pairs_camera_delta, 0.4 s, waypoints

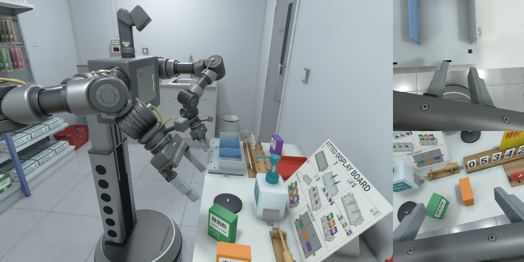R 3 121 539, 68 72 17, -17 37 -91, 110. L 54 88 1144, 44 88 18, -36 35 -86, 32. Base. Camera 607, 1 -93 -38

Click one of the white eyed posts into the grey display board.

R: position x=+0 y=+0 z=+0 | L: position x=+122 y=-30 z=+76 rotation rx=+0.2 ry=-5.3 rz=-1.9 | base forward=+0 left=+0 turn_left=+0.0
